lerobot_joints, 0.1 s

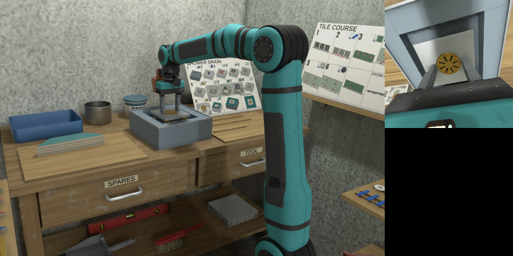R joints -3 6 97 0 76 0, 719 31 113, 0 0 -100, -5 100 0, 60. Camera -466 682 517, 79 -51 -34, -53 -85 3
{"j1.pos": -2.6, "j2.pos": 6.4, "j3.pos": 97.3, "j4.pos": 0.2, "j5.pos": 76.0, "j6.pos": -0.3, "grip.pos": 55}

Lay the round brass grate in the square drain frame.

{"j1.pos": -2.6, "j2.pos": 6.4, "j3.pos": 97.3, "j4.pos": 0.2, "j5.pos": 76.0, "j6.pos": -0.3, "grip.pos": 65}
